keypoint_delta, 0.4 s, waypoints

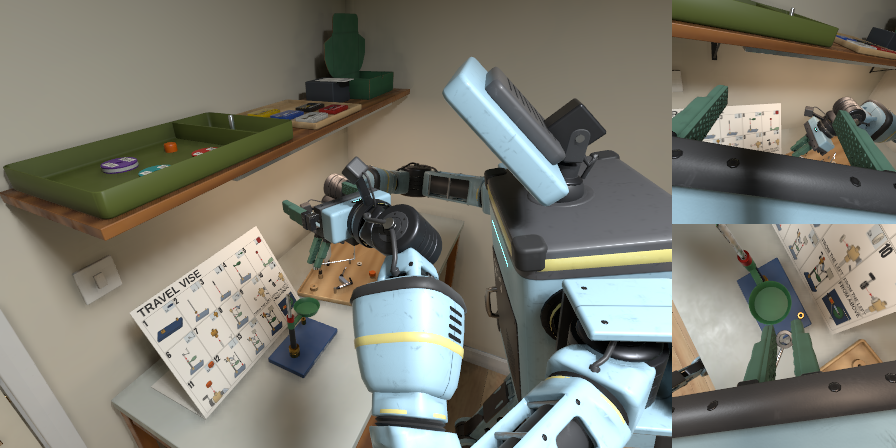R -76 553 808, -37 86 -36, -71 -1 71, 16. L -37 256 566, -58 7 82, 82 -1 58, 110. Base. Camera 782, -2 48 88, 100 4 0

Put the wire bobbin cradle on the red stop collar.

R454474402500501506521502480 L500500500
